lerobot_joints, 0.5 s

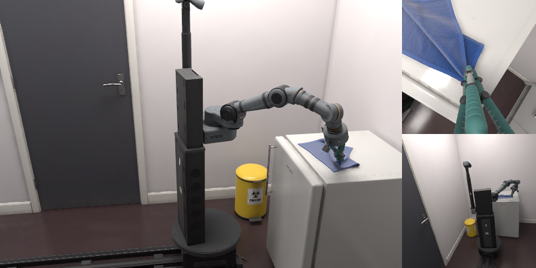R joints 77 -22 55 50 5 85 -159, 504 -497 908, 44 20 -88, 86 -38 34, 5. Torso joints 683. Base. Camera -541 -1755 1678, 26 88 -39, 96 -28 -1
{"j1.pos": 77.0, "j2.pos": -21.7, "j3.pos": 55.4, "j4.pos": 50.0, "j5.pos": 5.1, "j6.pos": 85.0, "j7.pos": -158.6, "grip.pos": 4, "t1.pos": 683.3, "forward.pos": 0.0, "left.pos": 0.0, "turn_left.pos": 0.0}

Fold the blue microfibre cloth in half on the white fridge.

{"j1.pos": 77.0, "j2.pos": -22.2, "j3.pos": 56.0, "j4.pos": 50.8, "j5.pos": 5.8, "j6.pos": 83.4, "j7.pos": -158.4, "grip.pos": 3, "t1.pos": 683.2, "forward.pos": 0.0, "left.pos": 0.0, "turn_left.pos": 0.0}
